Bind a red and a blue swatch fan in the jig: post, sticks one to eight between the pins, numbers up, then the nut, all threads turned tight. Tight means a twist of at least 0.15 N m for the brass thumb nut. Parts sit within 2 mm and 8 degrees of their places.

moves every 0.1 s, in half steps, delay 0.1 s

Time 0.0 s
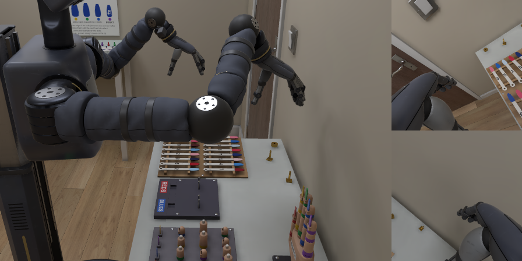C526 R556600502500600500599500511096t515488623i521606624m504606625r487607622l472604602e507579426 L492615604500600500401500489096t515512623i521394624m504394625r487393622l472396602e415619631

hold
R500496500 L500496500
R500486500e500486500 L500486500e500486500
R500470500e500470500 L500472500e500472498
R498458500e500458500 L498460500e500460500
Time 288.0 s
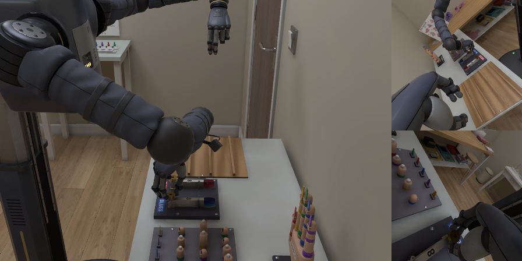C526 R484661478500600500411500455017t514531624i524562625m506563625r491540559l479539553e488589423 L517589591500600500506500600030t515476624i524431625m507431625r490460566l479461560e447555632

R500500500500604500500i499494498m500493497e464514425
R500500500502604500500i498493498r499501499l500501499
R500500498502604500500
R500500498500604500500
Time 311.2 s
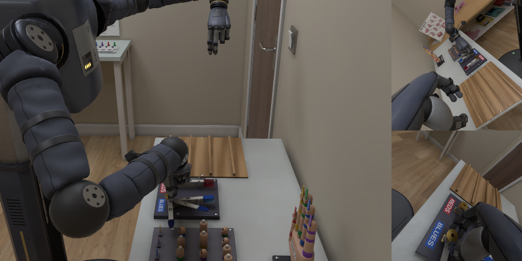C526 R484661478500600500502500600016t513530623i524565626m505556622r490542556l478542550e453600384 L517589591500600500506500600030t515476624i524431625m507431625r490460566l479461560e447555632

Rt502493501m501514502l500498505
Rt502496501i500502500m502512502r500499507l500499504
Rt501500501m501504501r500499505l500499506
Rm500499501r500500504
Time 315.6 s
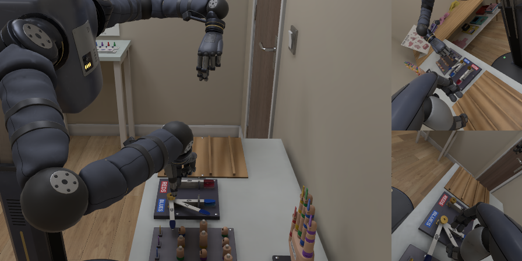C526 R488642461501600500502500600030t515525624i524569626m506570626r490540566l478539559e448585371 L509605563500600500527500596030t515476624i524431625m507431625r490460566l479461560e454561629

R519440419 L477548414500520500500
R519440419 L475548414498520500500
R519440419500502500500 L475550414498520498500
R519440419 L475550416500520498500
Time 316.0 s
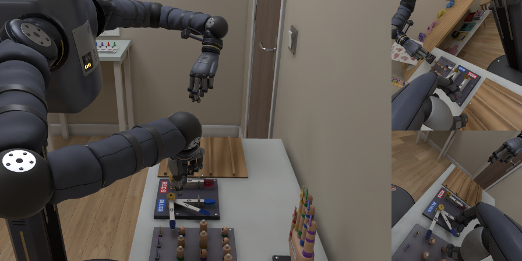C526 R492629443500600500503500600030t515525624i524569626m506570626r490540566l478539559e439573364 L503616544500600500542500591030t515476624i524431625m507431625r490460566l479461560e465568623

R517442420 L475548416500520500500
R517442420500502502500 L477550414500520500500
R519440419 L477550414500520500500e550538438
R519440419 L475548414498520500500e547536435
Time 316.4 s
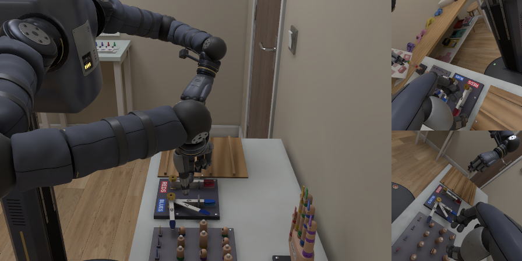C526 R496615425500600501504499600030t515525624i524569626m506570626r490540566l478539559e432564360 L498627525500600500556499583030t515476624i524431625m507431625r490460566l479461560e476578611

R519440419 L477548414498520498500e543538429
R519440419 L477550416500520498500
R518442422498502500500 L475550416500520500500
R516446426 L475550414500520500500
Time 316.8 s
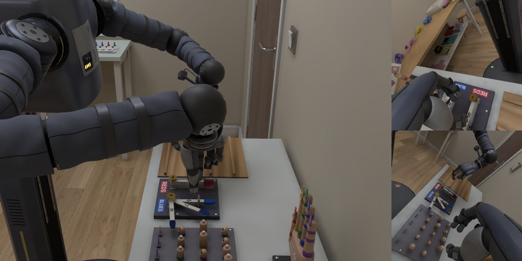C526 R501602407500600501505499600030t515525624i524569626m506570626r490540566l478539559e429559359 L492639506501600500568500573030t515476624i524431625m507431625r490460566l479461560e486586595

R515450434 L475548416498518500500
R513460448 L477544422498518500500
R510474465 L480540430500516498500
R506486483 L484532445500512498500
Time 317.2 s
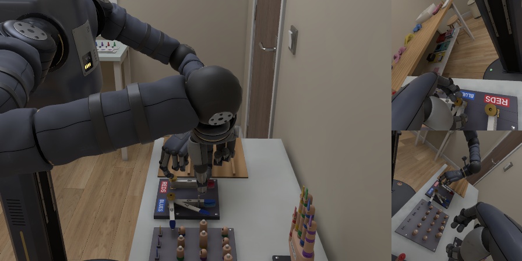C526 R504591393500600500505500600030t515525624i524569626m506570626r490540566l478539559e430558359 L487649487500600500578500562030t515476624i524431625m507431625r490460566l479461560e491594576

L488522463e506508459
Re496492498 L494510483498502500500
R498500502
R498498500500502500500 L500500500
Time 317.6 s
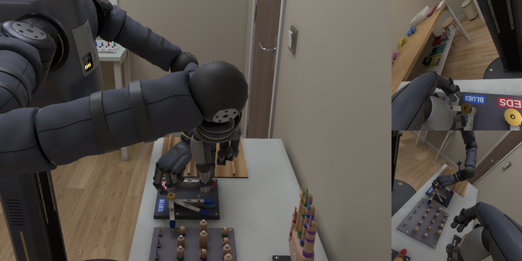C526 R505589390500600500505500600030t515525624i524569626m506570626r490540566l478539559e431557359 L484655478500600500582500558030t515476624i524431625m507431625r490460566l479461560e492597566

hold
L500502500
L500510500
L500520502
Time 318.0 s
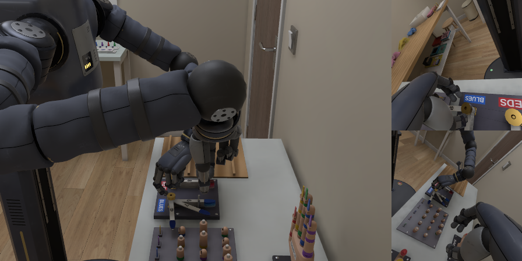C526 R504589390500600500506500600030t515525624i524569626m506570626r490540566l478539559e431557359 L484655478500600500582500558030t515476624i524431625m507431625r490460566l479461560e492597566

R500500502 L500524502
L500520500
L500514500t500493499i499503499m499503499l500499499
L500508500t500498500i500502500m500502500l500499500
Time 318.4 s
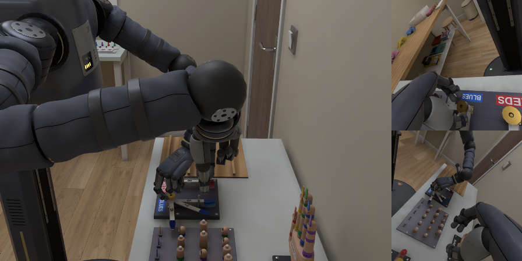C526 R505589391500600500506500600030t515525624i524569626m506570626r490540566l478539559e431557359 L484659478500600500582500558030t515476624i524431625m507431625r490460566l479461560e491599565

L500504500t501492498i499504499m500504499r500500499l500500499
Lt500501500i500500501m500501500r500500501l501500500
hold
Lt500504501i501503501m500504501r500500501
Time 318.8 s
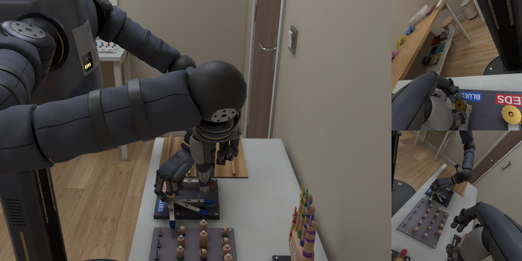C526 R505589391500600500506500600030t515525624i524569626m506570626r490540566l478539559e431557359 L484661478500600500582500558021t515470623i523434625m506434625r490460565l479461559e490599565

Li500506500
Li500507499m500504500
Li500503499m500506500
hold
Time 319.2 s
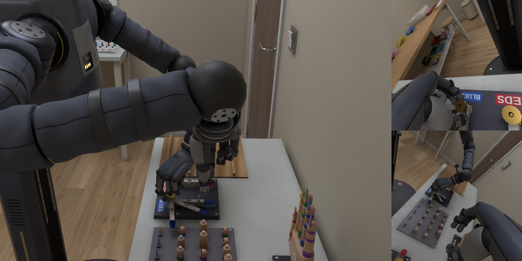C526 R504589390500600500506500600030t515525624i524569626m506570626r490540566l478539559e431557359 L484661478500600500582500558022t515474624i524437626m506438626r490460566l479461559e490599565

Li500501500m500505500
Lt501487497i499507498m500505497r500500498l500500499
Lt502474492i498513496m499511494r500500497l500500498
Lt503466486i497518493m499515491l500500497
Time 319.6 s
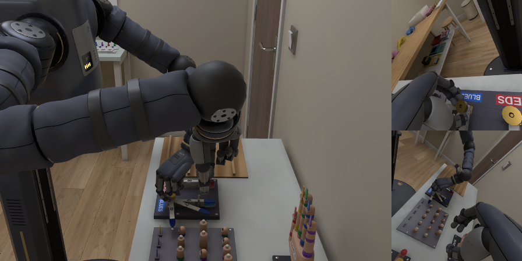C526 R504589390500600500506500600030t515525624i524569626m506570626r490540566l478539559e431557359 L484660478500600499582500558018t515472624i524438626m507441626r490460566l479461559e490599565

L500500502t503475491i497514495m499511494r500500497
L500500502502484500500t503479493m499510495r500500497l501499498
L500502500502454500500i497513495r500500497l501499498
L500502500500434500500r500500497l501499498
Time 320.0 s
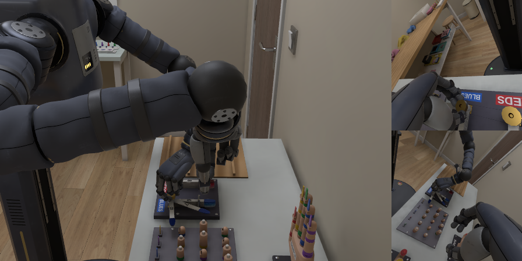C526 R505589390500600500506500600030t515525624i524569626m506570626r490540566l478539559e431557359 L484661478500600500579500562014t514470624i524439625m506441625r490460562l479460556e490600566

L500502502498426500500t506476491i498514495m499513494r500500497l500500498
L502502504498426500500t509473489i497515494m499515492l500500498
L500500502500426500500t511470487i496517493m500514493r500499497l500500498
L500500502500442498500i496518493l500499498
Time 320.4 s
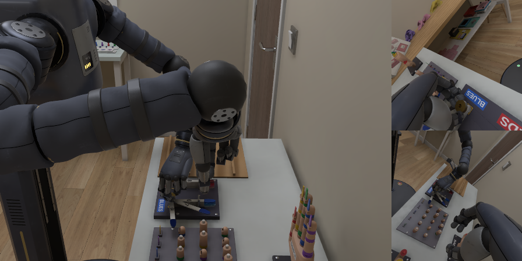C526 R505589391500600500506500600030t515525624i524569626m506570626r490540566l478539559e431557359 L485661478500600500537500593011t509468623i525439625m505443624r490460559l479460553e484603577

L500500500498472498500t512472488i496519492
Li496520492m499512493r499499499
hold
hold
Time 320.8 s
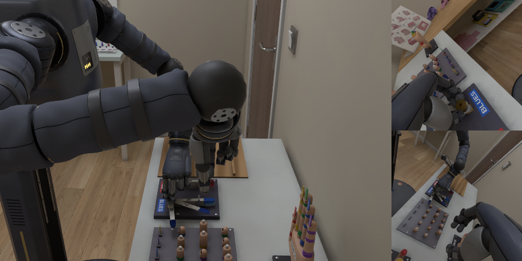C526 R504589391500600500506500600030t515525624i524569626m506570626r490540566l478539559e431557359 L485661478500600499512501599011t512467623i525438625m506444624r490459557l479459551e479606580

Lt511472488i496521491m501510494r500498499
hold
hold
hold
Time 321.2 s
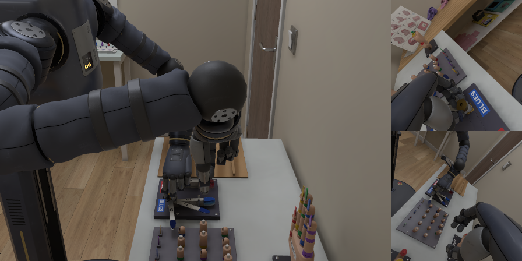C526 R505589390500600500506500600030t515525624i524569626m506570626r490540566l478539559e431557359 L485661478501600499512501599010t513467623i527438625m506445623r490457556l478459551e479606580

Li493522491m499509496
Lt505485495i496511496m499505498
Lt500499500i501500500m501500500
Lt500501500i501499500m501498500
Lt500503500i500498500m501497500
Lt501504500i500497500m500496500
Lt501507500i500494499m500489500r500501502l500501502
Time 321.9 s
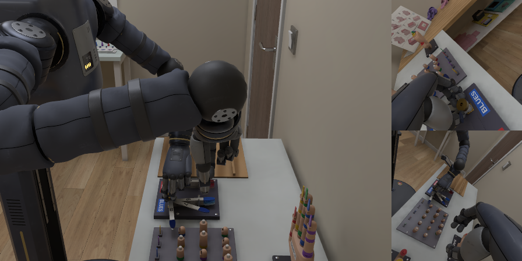C526 R505589391500600500506500600030t515525624i524569626m506570626r490540566l478539559e431557359 L485661478501600499512501599015t513469623i528436626m507443623r490457556l478459551e479606580

Lt501506501i498495500m500487502r500502505l500501504
Lt501503501i497497500m499488502r500501504l500501503
Li497499500m500495501r500503504l501501505
Li498500500m500500501r500502504
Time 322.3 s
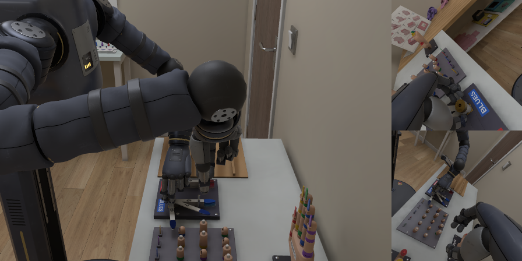C526 R505589391500600500506500600030t515525624i524569626m506570626r490540566l478539559e431557359 L485661478500600499512501599031t514476624i526430626m506430625r490458560l478460554e479606580

Lm500502500l501501504
Lr500500502l500500502
Lr500500502
Ll500500501
hold
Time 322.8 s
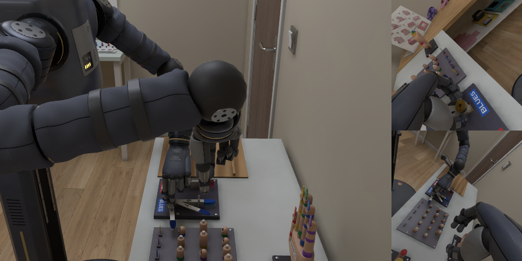C526 R505589391500600500506500600030t515525624i524569626m506570626r490540566l478539559e431557359 L485661478500600499512501599030t515476624i524430626m506430625r490460565l479461559e479606580

L498500502502500500500t501498500i499502500m500501500r500499501
L498498502502500502500t501489498i499506499m500506499r500499499l500500498
L498498502t500496500i500506500m500505500r500499501l501500500
Lt500497500i500505500m500505500
Lt500504501i500499500m500504500r500500501l500500501
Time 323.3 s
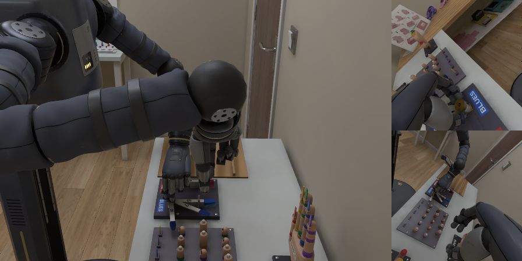C526 R505589391500600500506500600030t515525624i524569626m506570626r490540566l478539559e431557359 L484661478500600500512500599020t515470624i523434625m506435625r490460565l479461559e480606580

Lm500505500
Lt500493499i500505499m500503499
Lt501482495i499511498m500507497r500500497l500500497
Lt501483495i499510498m500506497l501500497
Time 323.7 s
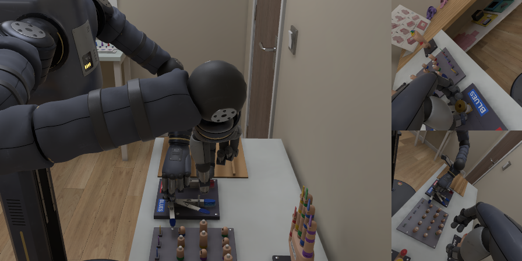C526 R505589390500600500506500600030t515525624i524569626m506570626r490540566l478539559e431557359 L484661479500600500512500599021t515472624i524435625m506438625r490460566l478461560e480606580

Lt501485495m500508496r500500497
L498500500500486500500t501482494i498510497m499509496r500500497l501499497
L498500500500460500500t502479493i498512496m499511495r500500497
L500500502500444500500r500500497
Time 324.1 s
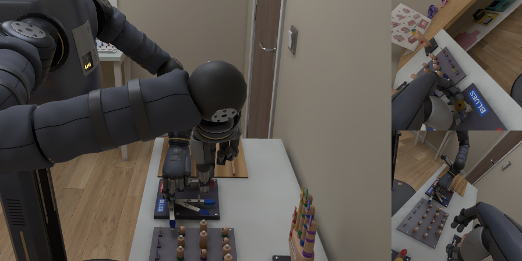C526 R505589390500600500506500600030t515525624i524569626m506570626r490540566l478539559e431557359 L484661478500600500508500600016t515469624i524437625m506438625r490460562l479461556e479607581

L500502502502440498500t504476491i498514495m500512494r500500497l500500498
L500502502502440498500t506478492m500511495l500500498
L502502502500438500500t507475491i497515495m500513495r500499497l500500498
L502500502500452500500t508472489i496516494m500514494l500499498
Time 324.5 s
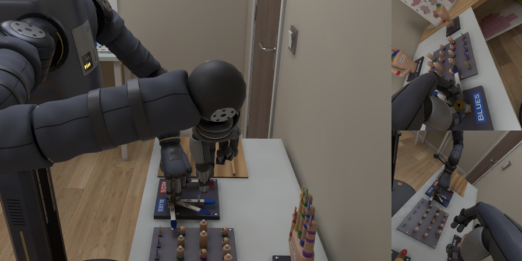C526 R504589390500600500506500600030t515525624i524569626m506570626r490540566l478539559e431557359 L484661479500600501464499593014t512468623i525438625m506439624r490460559l479460553e467616581

L502500502500478498500t508469486i496518493m500515493
Lt507472488i496517494m500514493r499499499
Lt506477491i496514495m500511495r499499499l500499499
L502500500502500500500t506474489i496516494m499513494
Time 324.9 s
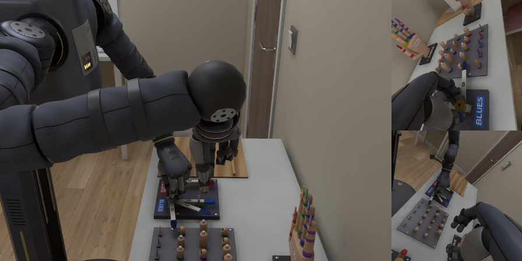C526 R504589390500600500506500600030t515525624i524569626m506570626r490540566l478539559e431557359 L484661479500600500445500584014t514468624i525438625m506439625r490459557l479459551e461620579

Lt507471487i496518493m499514493r500499499
Lt507469486i496519492m499515493
hold
Lr500499500
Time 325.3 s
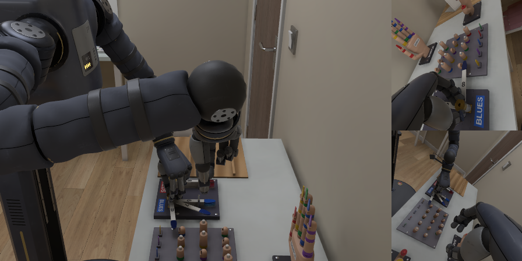C526 R504589390500600500506500600030t515525624i524569626m506570626r490540566l478539559e431557359 L484661479500600501445499584014t515468624i525438625m506439625r490458556l478458551e461620579

Lt503484495i498510497m500508497
Lt499500500i501500500m500499500r500501500
Lt500501500i500498500m500498500r500501500
L500502502t500502500i500497500m500497500
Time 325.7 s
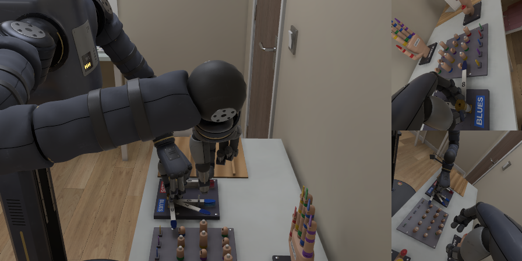C526 R504589391500600500506500600030t515525624i524569626m506570626r490540566l478539559e431557359 L484661479500600501445499584015t515469624i526438625m506439625r490457556l478458551e461620579

Lt500503500i499496500m500496500
Lt500505500i499495500m500494500r500501502l500501501
Lt500505500i499495500r500501506l501502505
Lt500503500i499498500r500500505l500501504
